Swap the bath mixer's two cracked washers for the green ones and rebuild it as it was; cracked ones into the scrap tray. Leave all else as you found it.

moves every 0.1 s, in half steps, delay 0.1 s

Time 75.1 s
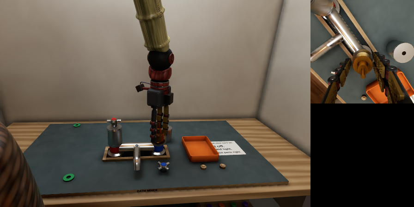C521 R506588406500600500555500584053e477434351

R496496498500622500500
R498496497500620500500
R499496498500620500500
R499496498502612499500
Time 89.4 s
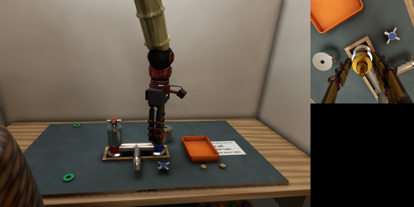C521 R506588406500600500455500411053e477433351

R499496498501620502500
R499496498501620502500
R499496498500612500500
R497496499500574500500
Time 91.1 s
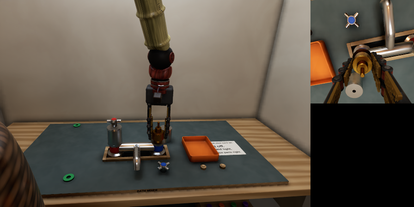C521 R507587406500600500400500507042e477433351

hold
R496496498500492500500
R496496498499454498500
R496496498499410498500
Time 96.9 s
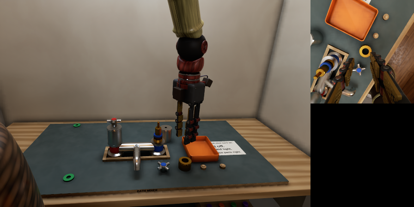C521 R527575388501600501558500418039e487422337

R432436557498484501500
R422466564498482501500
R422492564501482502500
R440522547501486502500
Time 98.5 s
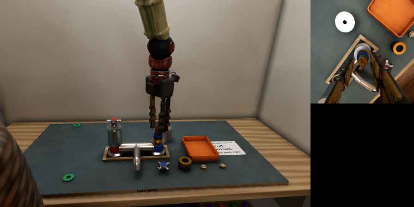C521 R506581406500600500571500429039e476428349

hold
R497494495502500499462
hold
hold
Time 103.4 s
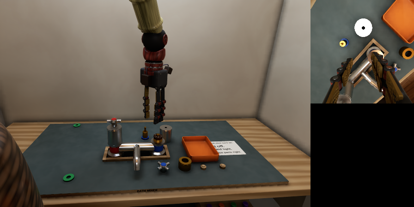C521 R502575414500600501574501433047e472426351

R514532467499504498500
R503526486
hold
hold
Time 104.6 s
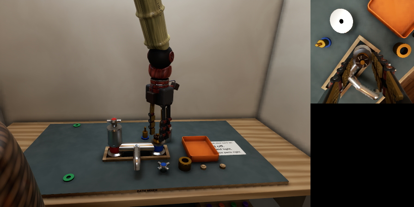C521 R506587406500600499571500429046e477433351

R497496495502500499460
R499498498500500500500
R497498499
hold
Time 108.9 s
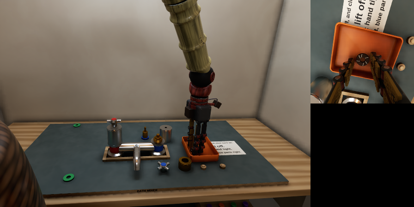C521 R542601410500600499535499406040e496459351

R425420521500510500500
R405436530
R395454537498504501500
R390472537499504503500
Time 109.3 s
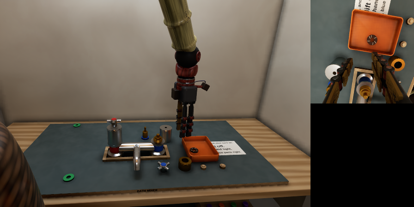C521 R527586415501600500530500405047e488443352

R389480538
R387488537
R386490538500502500500
R385496536
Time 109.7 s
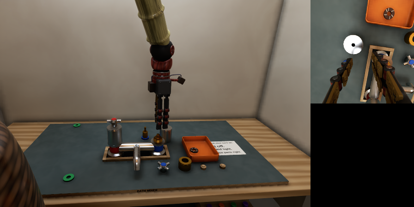C521 R505583423500600500528500404047e475438356

R386496538
R385496536501502502500
R386496538
R387496537501502502500
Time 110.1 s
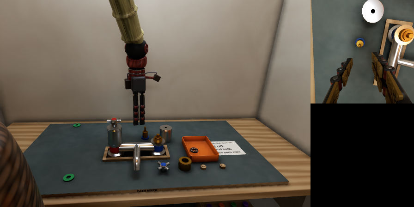C521 R482583431501600500526500404047e462437361

R387498537
R387496537501502502500
R387496537
R389496536501502502500
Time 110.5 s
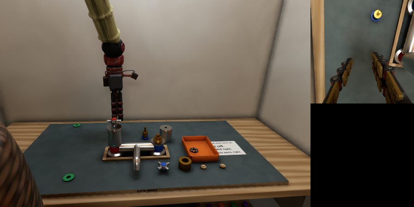C521 R460583439501600500525500403047e449438365

R389498536501502502500
R389498538501504502500
R389500536
R389506536501504502500
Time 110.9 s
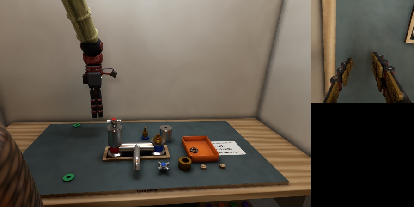C521 R437584447501600500523500403047e436442369

R392512536501504502500
R395526534501506502500
R405538530501506502500
R431550522501508502500
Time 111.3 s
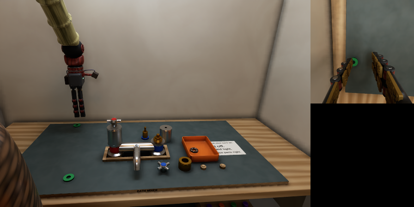C521 R415588454501600500520500402047e424450372

R460550512501508502500
R487532502
R499510498
hold
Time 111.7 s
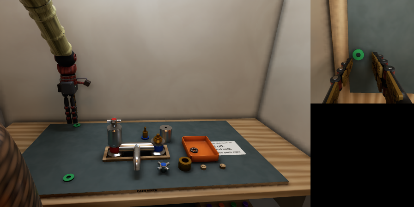C521 R407597457501600499516499401047e418461375

hold
hold
hold
R503496498
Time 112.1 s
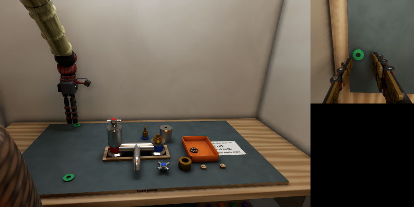C521 R407597457500600500516500401047e418461375

R506496498
hold
hold
hold
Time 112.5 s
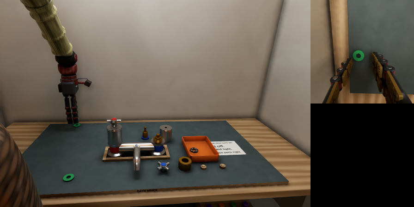C521 R408597457500600500516500401047e418462375

R503506505500496500500
R504518514500492500500
R504530514500490500500
R504534507500490500500
R503526501
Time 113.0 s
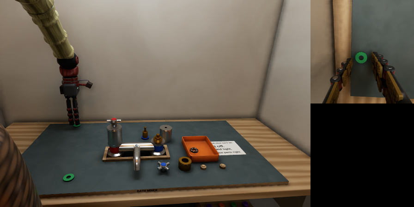C521 R408601460500600499521499402047e418469376

R502518496
hold
R502500496
R502498496501500502460
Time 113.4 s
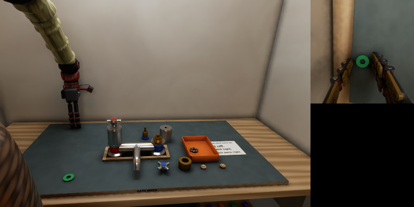C521 R408605460500600500523499403047e418472376

R501498497501500502460
R501498497500500500460
hold
R502498499503498501460
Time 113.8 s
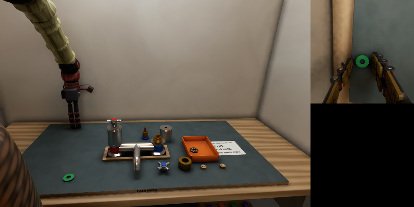C521 R408605460500600499523499403045e418472376

R502498496501500502461
hold
R502498496500500500500
hold
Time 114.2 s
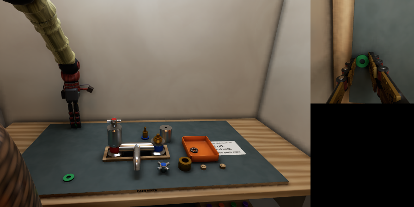C521 R408605460500600500523500403030e419472376

hold
hold
hold
R502468496500492500500
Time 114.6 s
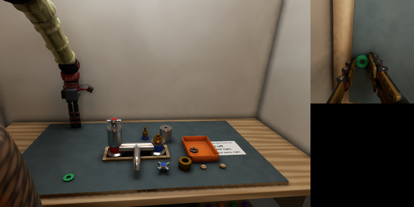C521 R408605460500600500523500403029e418472376

R506434494500486500500
R513398494500480500500
R520388487500478500500
R531388482500476500500
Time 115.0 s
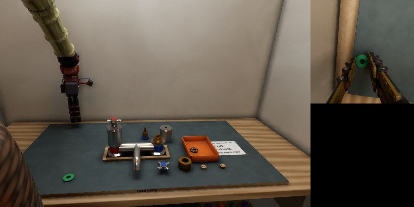C521 R409595460500600500531500405029e419462375

R543394474497478499500
R557404467497480499500
R570416461497482499500
R583434452500484500500
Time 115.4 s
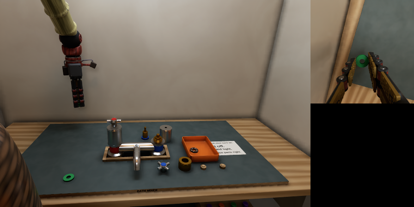C521 R417574455500600501545500411029e424442370

R591448449500486500500
R598466445499488498500
R599476443497490499500
R601488442497490499500
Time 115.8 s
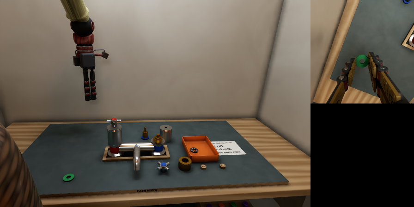C521 R434564446500600501554501416029e433428363

R601494442499490498500
R601498442499490498500
R601496442499490498500
R601496442500492500500
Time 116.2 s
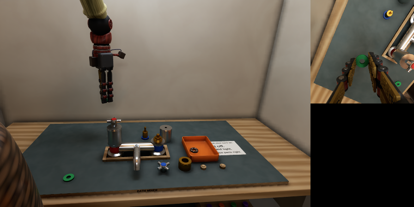C521 R456563433500600500560500420029e447421357

R601496442500492500500
R601496442499492498500
R601498442499492498500
R599500443499494498500
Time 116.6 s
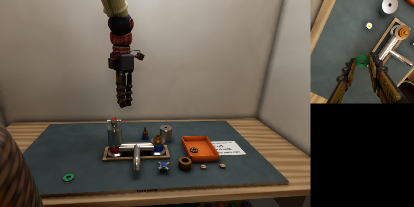C521 R474563424499600500564501424029e455418352

R599500443501494497500
R599500443501494497500
R595504444499494498500
R577512453499494498500
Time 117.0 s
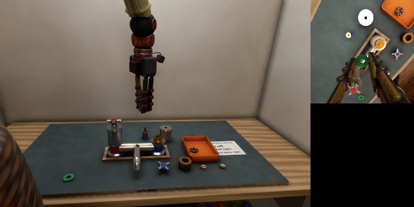C521 R494564413500600501568500427029e466417347

R556518465499494498500
R528512481
hold
hold
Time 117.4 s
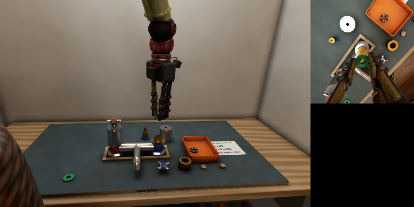C521 R507567405500600500571500429029e473419344

hold
hold
hold
hold
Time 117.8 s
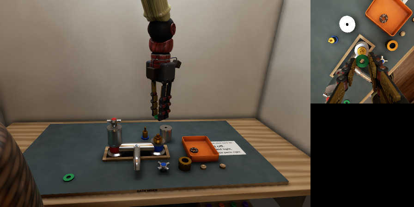C521 R507567405500600500571500429029e473418344

R497496499
hold
hold
R496496498
hold
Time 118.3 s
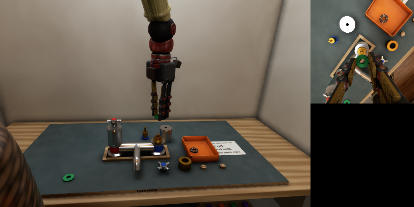C521 R507567406500600500571500429029e473418344

hold
R496518498
R496540498
R496558498
R499554498
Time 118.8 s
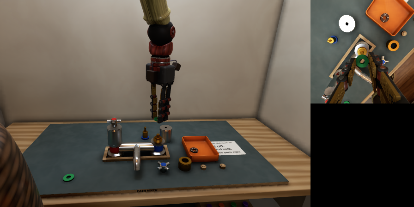C521 R506572405500600499571500429029e474423347

R499550498
R499542498
R497532495
R498522497
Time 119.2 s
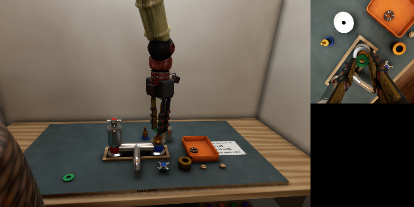C521 R506582406500600499571500429029e476429349

R496518498
R496518498
Re508516516
hold
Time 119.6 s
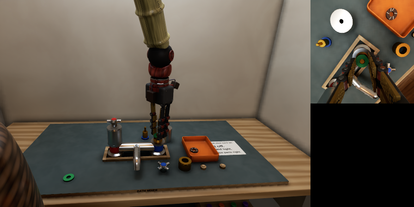C521 R506587406500600500571500429029e476432351

hold
hold
R498500497500500500514
hold
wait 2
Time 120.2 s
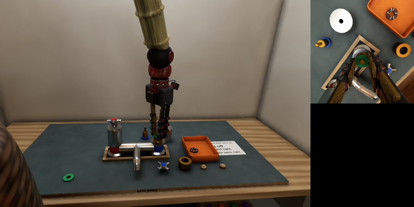C521 R506587406500600500571500429029e477432351

R499498498
hold
hold
hold
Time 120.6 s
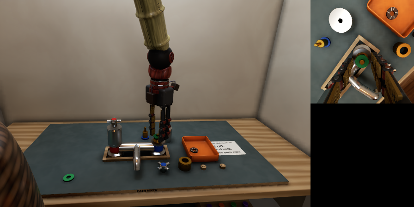C521 R506587405500600500571500429044e477433351

hold
hold
R492468513500498500495
R482442531500494500500
R468438567502490499500
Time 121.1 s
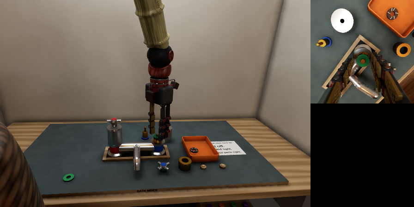C521 R506584407500600500571500430044e476432351

R452466590500486500500
R447496608500484500500
R449520604501484502500
R462542573501488502500
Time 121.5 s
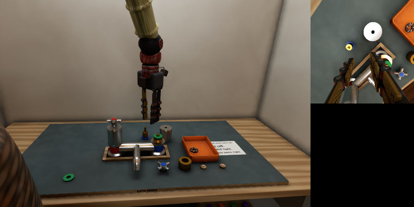C521 R497579425500600499578499437039e470433357

R479548540
R491534511503498501500
hold
hold
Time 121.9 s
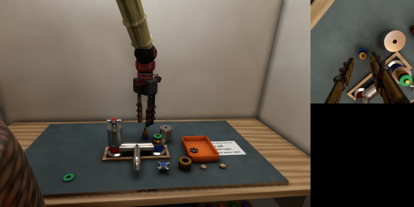C521 R493587434500600499580500440039e467444363

hold
hold
hold
R500530500
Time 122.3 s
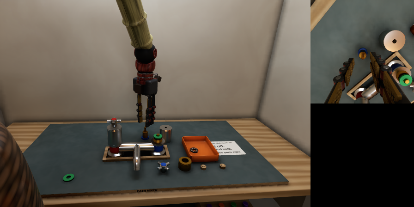C521 R493587434500600500580500440039e467444363

R499560498
R499580496
R500568500
R499542496
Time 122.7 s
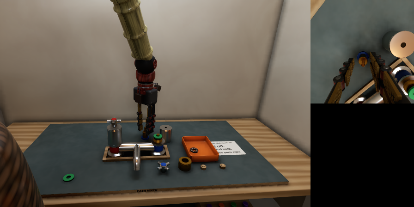C521 R493599434500600500580500440039e468452365

hold
hold
R499494498502500499462
hold
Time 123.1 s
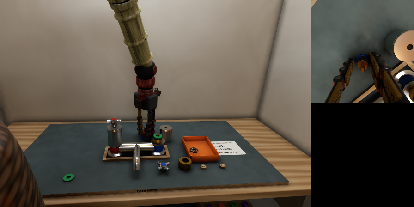C521 R493603434500600500580500440039e468456366

hold
hold
hold
hold
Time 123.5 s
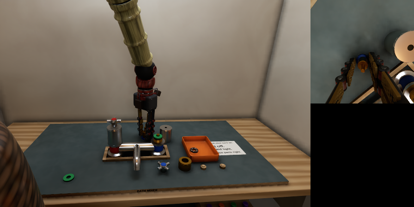C521 R493603434500600500580500440029e468456366

hold
hold
hold
hold
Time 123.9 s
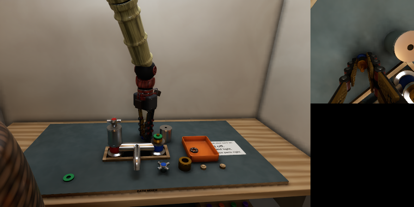C521 R493603434500600500580500440021e468456366

hold
hold
hold
hold
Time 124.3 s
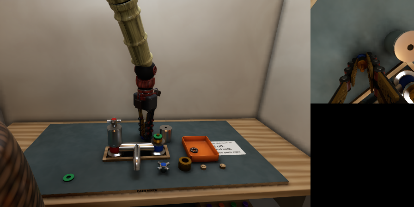C521 R493603434500600500580500440021e468456366

R498462497
R499428496
R503392493
R505382482498502501500
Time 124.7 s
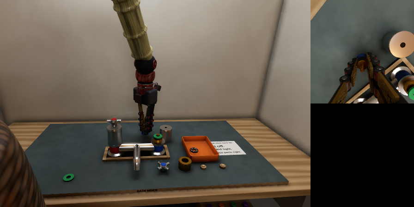C521 R493595434500600501580500440021e468451365

R511378476
R514382467498504501500
R523396448498508501500
R532410433498510501500
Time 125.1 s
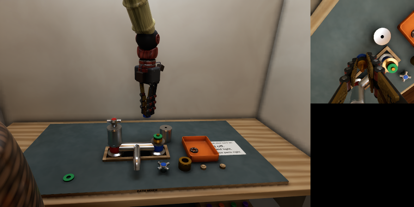C521 R495572429500600501579501439021e467432358

R542440412497512499500
R547466404497514499500
R539500414498512501500
R528518441500510500500
